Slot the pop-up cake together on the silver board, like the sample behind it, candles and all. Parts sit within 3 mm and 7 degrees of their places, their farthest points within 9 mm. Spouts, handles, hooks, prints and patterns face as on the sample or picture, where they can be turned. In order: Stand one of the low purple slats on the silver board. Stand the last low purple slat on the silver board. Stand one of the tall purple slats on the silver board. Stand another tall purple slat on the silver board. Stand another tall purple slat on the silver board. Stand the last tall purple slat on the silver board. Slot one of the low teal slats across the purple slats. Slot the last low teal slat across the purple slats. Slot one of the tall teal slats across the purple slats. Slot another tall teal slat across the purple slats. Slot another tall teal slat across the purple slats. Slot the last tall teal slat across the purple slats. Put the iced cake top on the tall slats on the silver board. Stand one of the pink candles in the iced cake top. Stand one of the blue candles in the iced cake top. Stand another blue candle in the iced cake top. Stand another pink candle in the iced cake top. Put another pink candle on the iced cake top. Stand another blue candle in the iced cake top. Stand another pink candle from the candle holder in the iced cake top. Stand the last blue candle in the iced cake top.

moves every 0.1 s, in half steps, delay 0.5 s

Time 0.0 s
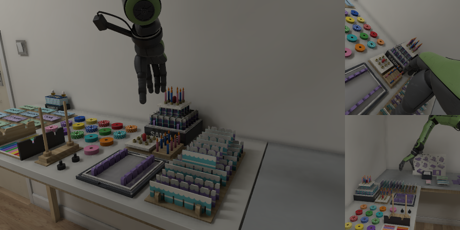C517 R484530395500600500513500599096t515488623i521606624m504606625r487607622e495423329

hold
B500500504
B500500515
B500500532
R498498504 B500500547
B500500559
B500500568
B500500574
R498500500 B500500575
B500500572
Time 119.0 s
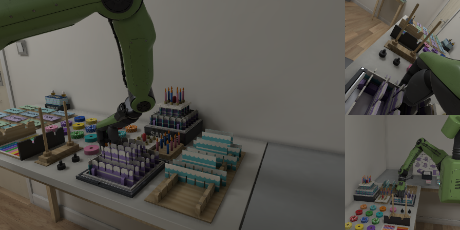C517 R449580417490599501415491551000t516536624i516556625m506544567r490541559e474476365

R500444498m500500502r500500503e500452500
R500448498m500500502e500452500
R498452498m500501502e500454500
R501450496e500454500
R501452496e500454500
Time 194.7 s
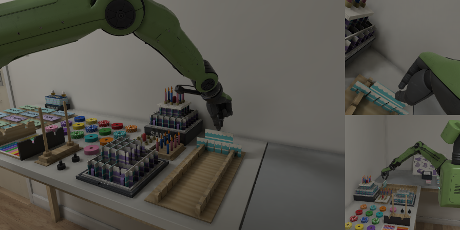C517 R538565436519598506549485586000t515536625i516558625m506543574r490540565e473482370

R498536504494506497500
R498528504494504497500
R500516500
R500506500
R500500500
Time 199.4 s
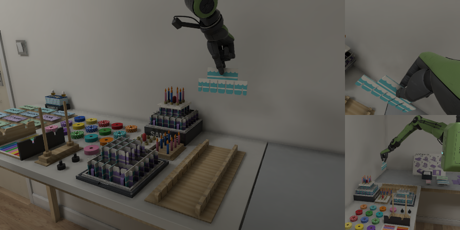C517 R538520436521598501552488585000t515541625i516554626m507543567r490541559e473433375

R485514488494490501500
R471532474485480504500
R460544463481472506500
R458544462481470506500
R456542464483468506500
R454540466485466506500
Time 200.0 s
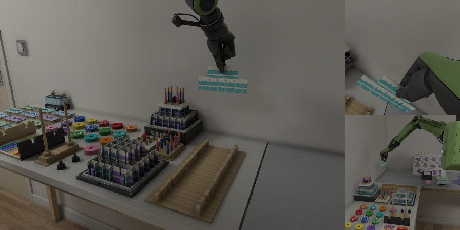C517 R538519436521598501552488585000t515541625i516554626m507543567r490541559e473431375

R452538466487466506500
R452536466489466507500
R452532468489466507500
R451530470491464507500
R451528472493464507500
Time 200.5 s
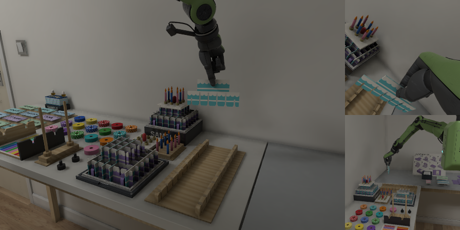C517 R528529427518598491531503595000t515541625i516554626m507543567r490541559e474433370

R449528473497464508500
R449524475499464508500
R449522475499464508500
R449518475501464506500
R446518477503464506500
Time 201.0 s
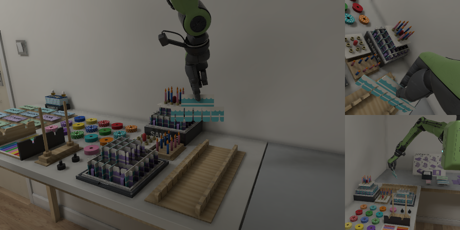C517 R516538418517598487500513599000t515541625i516554626m507543567r490541559e476435364

R446514479505466507500
R448512479505466507500
R448510481507466507500
R446510483511466507500
R447508485513466506500
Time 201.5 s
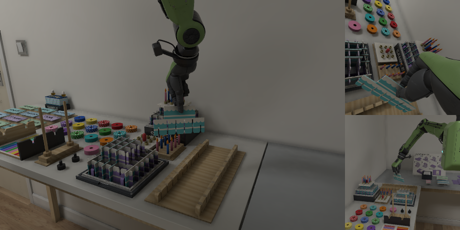C517 R503545412514599491467514593000t515541625i516554626m507543567r490541559e477439359

R447506485513466506500
R447502485515468506500
R447500485515468506500
R453498488515472506500
R459498491513476506500
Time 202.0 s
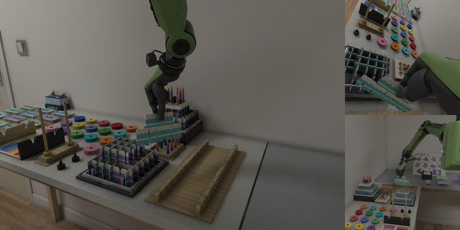C517 R489548407510599501439505579000t515541625i516554626m507543567r490541559e477442353

R474500495510484503500
hold
hold
hold
R500500502
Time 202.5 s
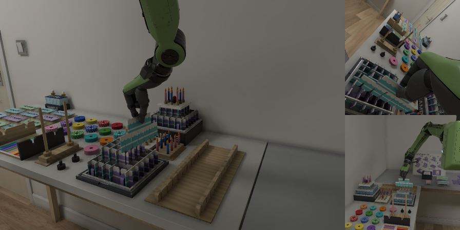C517 R475549404502599517419492558000t515541625i516554626m507543567r490541559e477444348

hold
R498500502
hold
hold
hold
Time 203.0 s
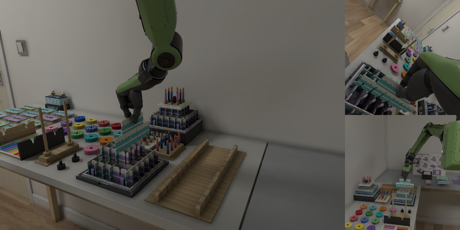C517 R472549403500598521415489552000t515541625i516554626m507543567r490541559e477445347

hold
R500502502
R500510502
R500526500e500524500
R500542500e500538500
R500552500e500546500
R502552502e500548500
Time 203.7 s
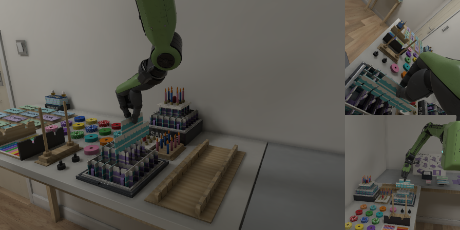C517 R472549404500598521415489552000t515541625i516554626m507543567r490541559e477445347

R502546502500500500500e500546500
R502532502e500534500
R500516500
hold
hold
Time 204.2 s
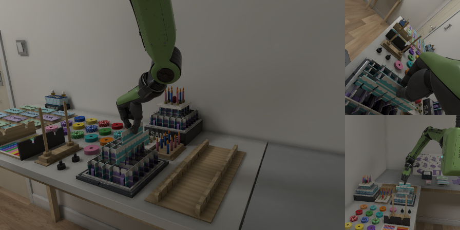C517 R472558404500598521415489552000t515541625i516554626m507543567r490541559e477453347

R500500500
hold
R500502500
R500514500t500506498m500501499r500500499e500514500
R500530500e500530500
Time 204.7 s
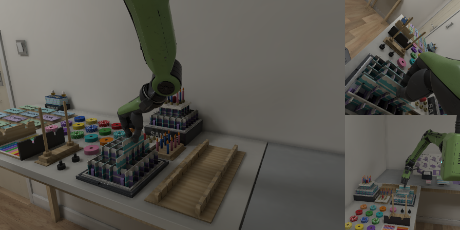C517 R472563404500598521415489552000t515541625i516554626m507543567r490541559e477460347

R500542502e500542500
R502540502e500538500
R500528500e500526500
R500510500
hold
hold
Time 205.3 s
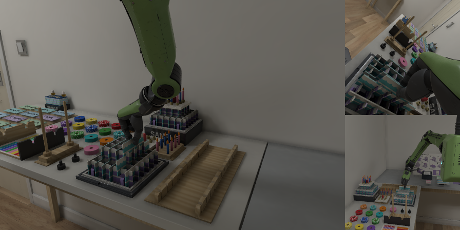C517 R472566404500598521415489552000t514541625i516554626m507544566r490541559e477462347

hold
Rt501505499i501494498
Rt500502499i500498499
Rt500499500i500501500
Rt500498500i500502500
